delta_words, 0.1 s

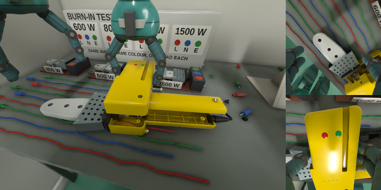R -15 141 246, -1 100 3, 99 1 -15, 79, tips 0 -50 145, 12 46 147, -12 46 147. L -204 100 230, 0 100 -1, 78 0 63, 110, tips 0 64 146, 12 -63 147, -12 -63 147. Base. Head 14 40. Camera 246, 0 64 77, 100 0 0

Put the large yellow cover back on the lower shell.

R down 1 tipaway 0 close 15t500548486i500461492m500462492 L right 0 close 1t500500500i500499501m500500500 B500500500
